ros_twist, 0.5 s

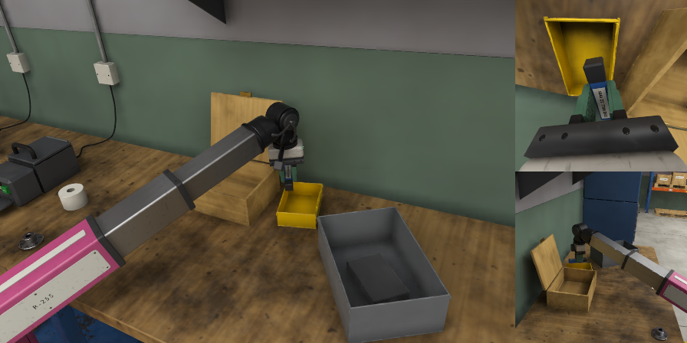R 353 804 121, 3 3 -100, -89 -45 -4, 21. Camera 853 -144 795, -46 72 -52, 87 49 -9

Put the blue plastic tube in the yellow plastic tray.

twist: {linear: {x: 0.066, y: 0.005, z: -0.150}, angular: {x: -0.05, y: 0.06, z: -0.37}}
gripper: {position: 0.000}
